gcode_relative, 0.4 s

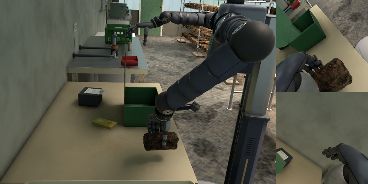R 546 -317 1154, 38 19 -91, 86 29 42, 96, tips 15 -12 123, 21 106 124, 4 106 125, -13 107 122, -28 104 102. L 276 345 900, -1 -2 -100, -33 94 -1, 54, tips 16 -12 125, 21 -81 126, 4 -81 125, -12 -81 121, -27 -78 109. Base. Camera 196 1180 1406, 20 -91 -36, -97 -23 4

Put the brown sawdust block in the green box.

T2 G91 G1 X42.2 Y-80.3 Z17.6 A-0.9 B0.5 C-2.1 S40.0
